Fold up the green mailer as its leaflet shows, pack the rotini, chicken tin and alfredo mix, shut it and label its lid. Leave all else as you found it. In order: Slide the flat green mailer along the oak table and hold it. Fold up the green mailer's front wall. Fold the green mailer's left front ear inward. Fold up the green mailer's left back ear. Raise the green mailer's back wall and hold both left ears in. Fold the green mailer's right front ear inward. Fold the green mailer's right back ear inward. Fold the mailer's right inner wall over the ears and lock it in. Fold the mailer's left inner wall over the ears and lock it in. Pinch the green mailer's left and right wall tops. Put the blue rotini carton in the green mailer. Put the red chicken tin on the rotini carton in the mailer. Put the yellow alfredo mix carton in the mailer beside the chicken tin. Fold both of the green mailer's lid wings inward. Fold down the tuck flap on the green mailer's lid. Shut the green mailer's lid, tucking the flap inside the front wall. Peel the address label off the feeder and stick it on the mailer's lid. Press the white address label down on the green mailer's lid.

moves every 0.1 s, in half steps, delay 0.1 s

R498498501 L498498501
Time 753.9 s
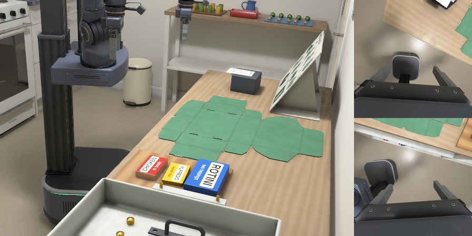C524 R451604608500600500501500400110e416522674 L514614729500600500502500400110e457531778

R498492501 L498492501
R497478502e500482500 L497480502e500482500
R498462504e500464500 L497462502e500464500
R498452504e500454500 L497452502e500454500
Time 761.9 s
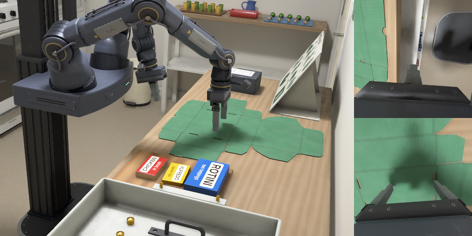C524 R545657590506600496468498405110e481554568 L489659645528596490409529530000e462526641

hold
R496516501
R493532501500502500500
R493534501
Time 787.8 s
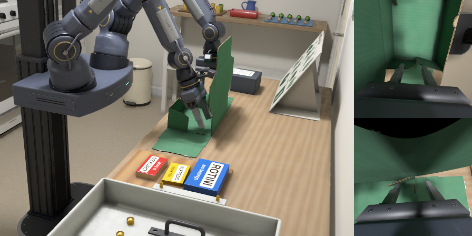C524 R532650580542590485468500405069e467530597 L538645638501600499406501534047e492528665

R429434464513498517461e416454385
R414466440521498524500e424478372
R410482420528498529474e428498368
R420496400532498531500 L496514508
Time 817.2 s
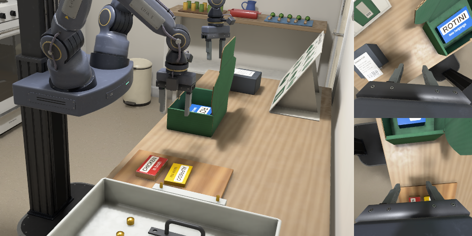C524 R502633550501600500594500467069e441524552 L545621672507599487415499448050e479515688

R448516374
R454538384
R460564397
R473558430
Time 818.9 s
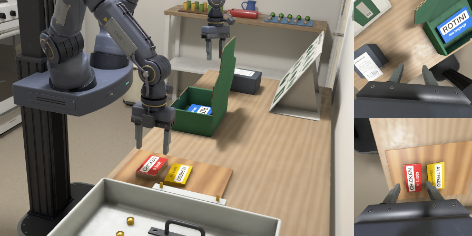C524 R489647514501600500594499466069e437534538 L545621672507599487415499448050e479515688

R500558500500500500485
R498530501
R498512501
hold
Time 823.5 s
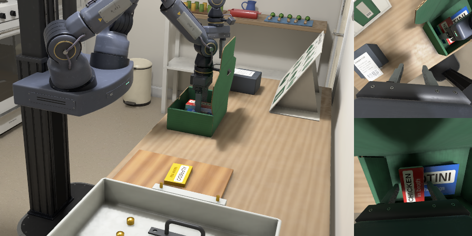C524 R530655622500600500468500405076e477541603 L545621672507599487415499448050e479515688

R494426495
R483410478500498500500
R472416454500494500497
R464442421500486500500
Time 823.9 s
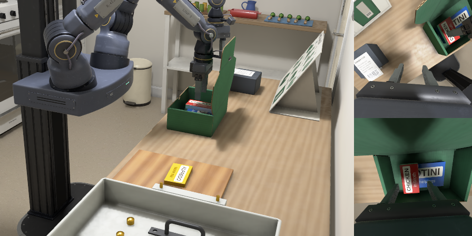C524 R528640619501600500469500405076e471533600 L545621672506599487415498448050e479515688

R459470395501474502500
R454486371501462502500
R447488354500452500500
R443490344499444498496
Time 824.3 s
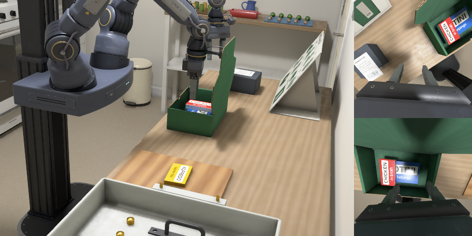C524 R519634596500600501490501400073e462525584 L545621672506599487415498448050e479515688

R443492342497440500500
R445494343498436501500
R449496355498436501500
R463500364498430501500
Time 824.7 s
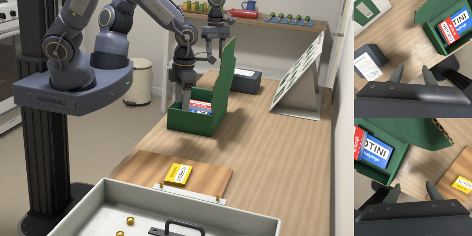C524 R508632563500600501533500406069e450522564 L545621672506599487415499448050e479515688

R485502375500424500500
R510504376500414500500
R527508375499408498500
R529514377497416500500
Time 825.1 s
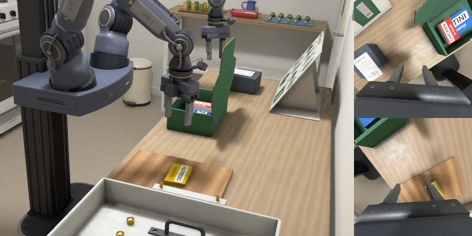C524 R507633536500600501579500439069e444527550 L545621672507599487415499448050e479515688

R519522384497434500500
R496546390499460498500
R477564402
R479548440
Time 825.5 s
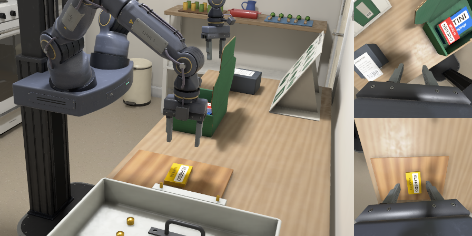C524 R509640512500600501597500474069e447539538 L545621672507599487415499448050e479515688

R493518481
hold
hold
hold
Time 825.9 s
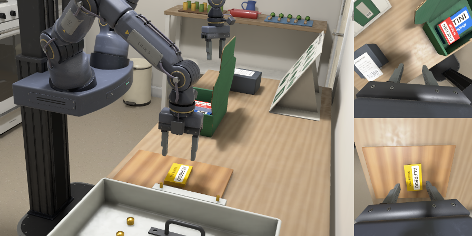C524 R508645507501600501597500474069e447544534 L545621672507599487415499448050e479515688

hold
R502536503
R505572504500502500500
R502578503
R500558500500500500486
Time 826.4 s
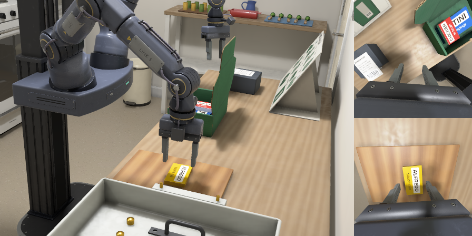C524 R508652507500600501597500474069e450548533 L545621672507599487415499448050e479515688

R497530500
R498512501
R498502501
hold
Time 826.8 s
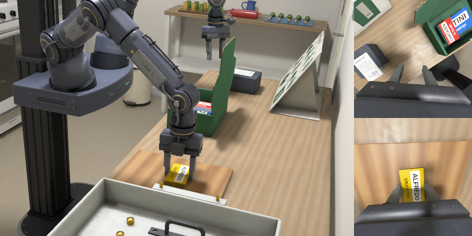C524 R509661507500600501597500474057e452553532 L545621672507599487415499448050e479515688

hold
R498472501
R499438506
R506396524
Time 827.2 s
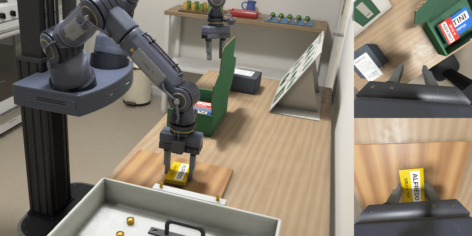C524 R508659507500600501597500474057e452552532 L545621672507599487415499448050e479515688

R511378547500502500500
R509396571499512498500
R501438590500526500500
R483470609501552502500
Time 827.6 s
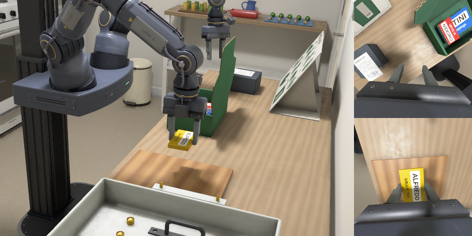C524 R510638515501600500596499470057e447538539 L545621672507599487415499448050e479515688

R469478627501574502500
R468484636500588500500
R482490633500590500500
R505494628501590502500
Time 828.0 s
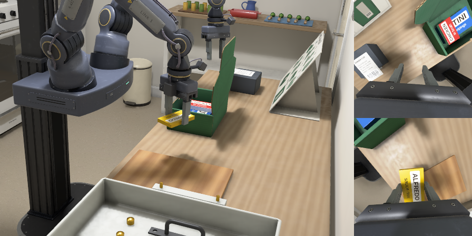C524 R505633544501600500565499424057e444526551 L545621672507599487415499448050e479515688

R526498619501586502500
R539502622502592499500
R540504621502592499500e551498582
R540506621501580502500
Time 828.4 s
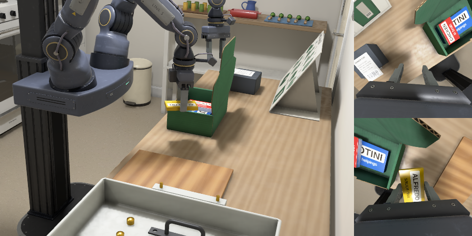C524 R510633570501600500505500400057e450522565 L545621672507599487415499448050e479515688

R545508620500562500500
R547516623500536500500
R545522614502514499500
R528516572
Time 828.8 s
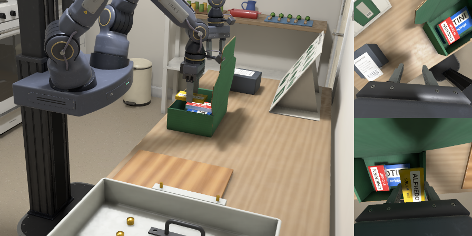C524 R520636595500600500469500405057e461524583 L545621672507599487415499448050e479515688

R510506525
hold
hold
hold
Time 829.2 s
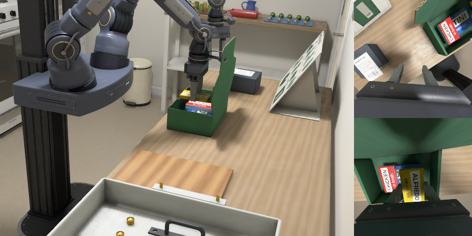C524 R523637602500600500468500405057e465527588 L545621672507599487415499448050e479515688

hold
R498498497
R496498495
hold
hold
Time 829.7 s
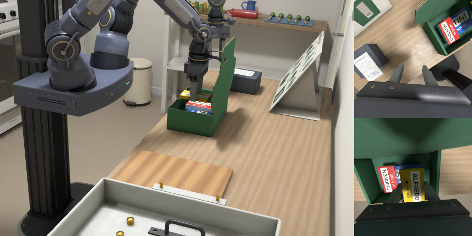C524 R523637601500600500468501405057e464527588 L545621672507599487415499448050e479515688

hold
R497530500
R497562500
R497574500
R500560500
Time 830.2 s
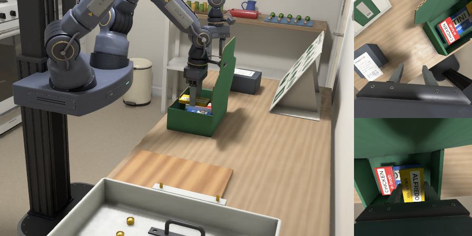C524 R522644601500600500468500405057e468530589 L545621672507599487415499448050e479515688

R500544500
R499530498500500500519
R497518500
hold
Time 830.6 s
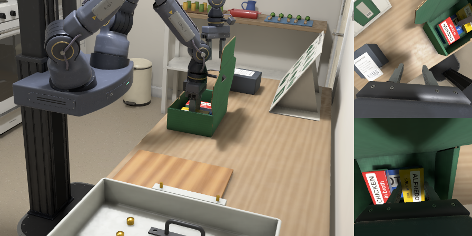C524 R523654601500600500468500405057e473535590 L545621672507599487415499448050e479515688

hold
R497496500
hold
hold
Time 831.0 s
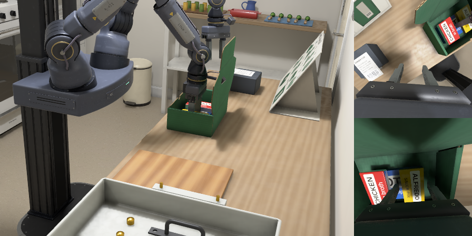C524 R523655601500600500468500405076e474536590 L545621672507599487415499448050e479515688

hold
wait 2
R499466498 L495476461505522496500
R498430497499500498493 L493456422507544492496
R491404482500498497500 L496444407508556491500
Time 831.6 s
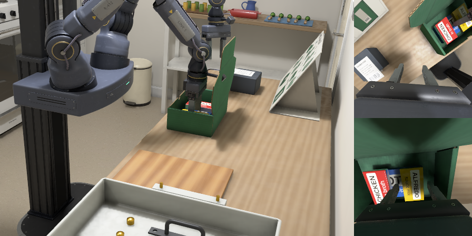C524 R523651601500600500468500405076e472535589 L545618667507599488410501457050e478515687

R485398461499492498484 L505446415508562494495e498502471
R480402435499472496500 L529450430503574500500e531518471
R477406414498446494475 L552458442497584510500e563536474
R476412397495418491500 L567480456497568512500
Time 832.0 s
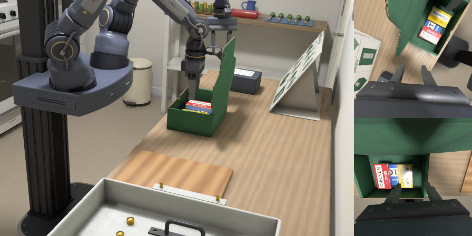C524 R519630591503600500482500402056e460524583 L549607650503599489400504504045e478515682

R478420393495398486496 L566504461497544510500
R483428407495392486500 L540508477496520505500
R495434428495392491500 L514502492
R523440457500390497500
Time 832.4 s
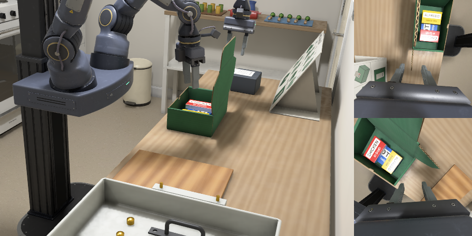C524 R516614571512599502551496414047e442518566 L560607644493599487405497532045e493526676

R553452480505398504500
R579478492508424507500
R587500491508450507497
R558508496505474504497
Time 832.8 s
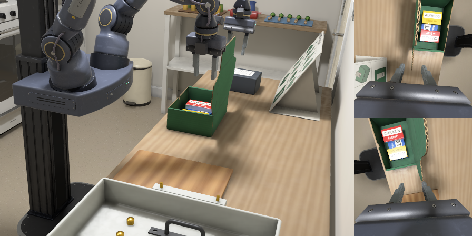C524 R529606566505599512592500461047e447524559 L560607644493599487405498532045e493526676

R518504501503490500497
hold
R498498501
L498500501
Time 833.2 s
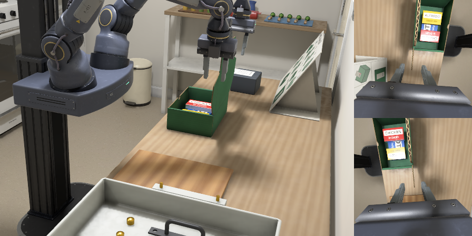C524 R533607565503599514595502469044e456530558 L560607644493599487405498532045e493525676

hold
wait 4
R497498502
hold
hold
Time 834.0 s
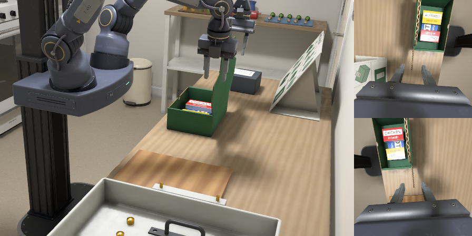C524 R534607565503599514595502469044e456530558 L560607644493599487405498532045e493526676

hold
R500516503 L496516498500500500497
R499536506500502500496 L496536495
R498546507 L497546492
